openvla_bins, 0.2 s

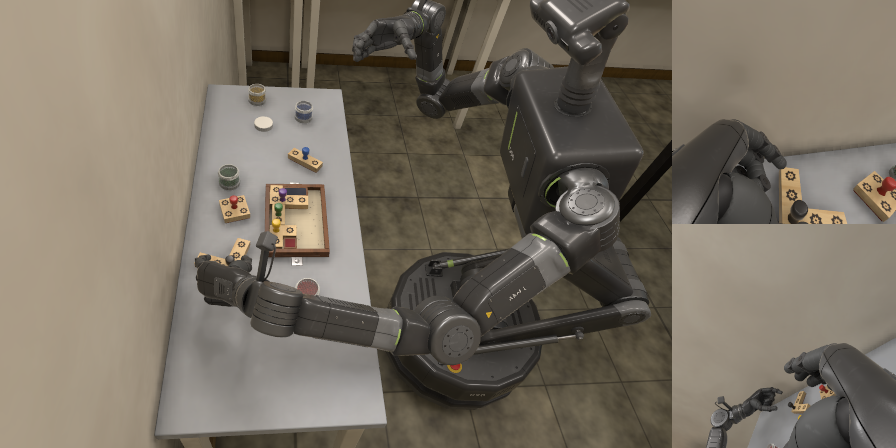R 108 -378 1027, -7 81 -58, -99 -13 -6, 96, tips 15 -12 123, 21 106 124, 4 106 125, -13 107 122, -28 104 102. L -212 68 901, -9 -23 97, 99 3 10, 37, tips 15 -11 124, 15 -82 126, 6 -44 74, -10 -40 66, -21 -39 59. Camera 851, 10 -62 -78

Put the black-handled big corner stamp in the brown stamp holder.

128 128 128 128 128 128 255 128 128 128 128 128 128 128 128 128 128 128 128 128 128 128 128 130 134 128 128 128 86 128 124 128 128 130 128 128 128 128 128 128 128 128 128 128
